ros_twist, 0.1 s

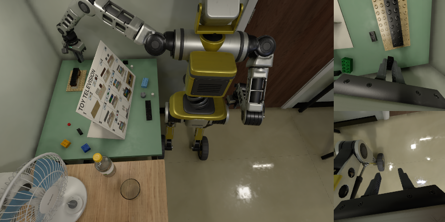R 90 -280 598, 0 0 -100, 18 -98 0, 48. L 233 681 848, 0 0 -100, 35 94 0, 14. Base. Camera -597 187 1677, 51 -3 -86, 2 -100 4

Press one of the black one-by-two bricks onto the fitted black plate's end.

right_twist: {linear: {x: 0.000, y: 0.000, z: 0.000}, angular: {x: 0.00, y: 0.00, z: 0.00}}
right_gripper: {position: 0.048}
left_twist: {linear: {x: -0.158, y: 0.028, z: 0.092}, angular: {x: 0.05, y: 0.02, z: -1.12}}
left_gripper: {position: 0.000}
cmd_vel: {linear: {x: 0.000, y: 0.000}, angular: {z: 0.00}}
